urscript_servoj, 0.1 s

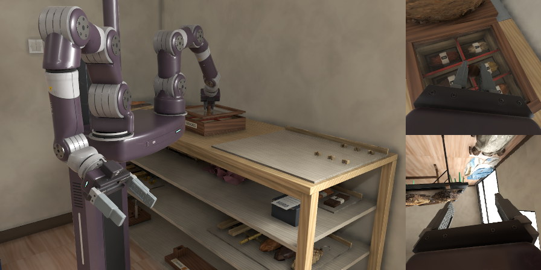R joints 79 17 47 120 -69 -62 -6, 294 -430 923, 86 -12 -50, 13 99 -2, 94. L joints 84 -3 71 73 88 -23 118, 27 677 957, -32 63 -71, 88 47 2, 27. Torso joints 693. Base. Camera 705 -1042 1277, -37 90 -25, 92 38 1
servoj([1.3751, 0.2935, 0.8241, 2.0976, -1.1957, -1.0761, -0.1001]) # right
rq_move(0) # right
servoj([1.4625, -0.0565, 1.2332, 1.2790, 1.5429, -0.3935, 2.0585]) # left
rq_move(181) # left
set_torso([0.693])
set_base([0.000, 0.000, 0.0000])

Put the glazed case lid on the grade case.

servoj([1.3752, 0.2944, 0.8241, 2.0968, -1.1960, -1.0761, -0.0999]) # right
servoj([1.4609, -0.0540, 1.2311, 1.2785, 1.5468, -0.3974, 2.0593]) # left
rq_move(208) # left
set_base([0.000, 0.000, 0.0006])
